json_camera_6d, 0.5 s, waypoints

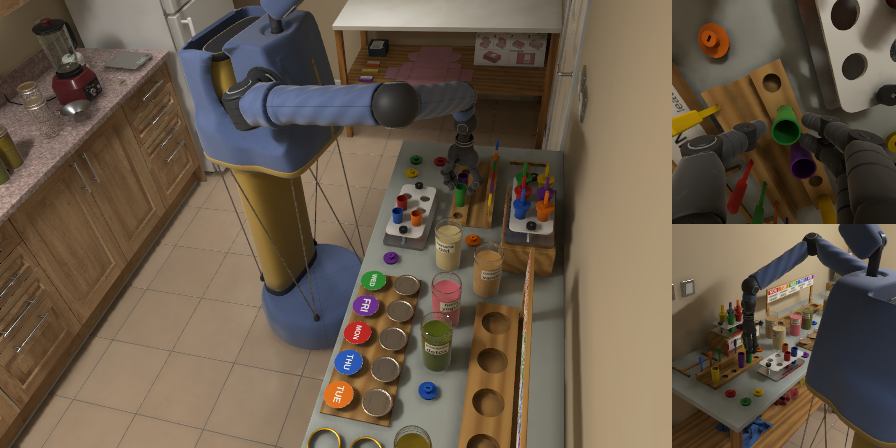R 441 -131 1981, 11 73 68, -73 -41 55, 44, tips 0 -34 177, 15 32 178, -15 32 178. Base. Camera 1397, -11 -73 -68
{"arm": {"position": [0.441, -0.131, 1.981], "rotation": [-0.676, 0.554, -0.486, -0.729, -0.405, 0.551], "gripper": 0.044, "thumb": [0.000, -0.034, 0.177], "index": [0.015, 0.032, 0.178], "middle": [-0.015, 0.032, 0.178]}, "base": [0.000, 0.000, 0.000]}

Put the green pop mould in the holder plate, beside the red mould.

{"arm": {"position": [0.440, -0.131, 1.981], "rotation": [-0.676, 0.555, -0.485, -0.729, -0.405, 0.552], "gripper": 0.028, "thumb": [0.000, -0.024, 0.177], "index": [0.015, 0.023, 0.178], "middle": [-0.015, 0.022, 0.178]}, "base": [0.000, 0.000, 0.000]}
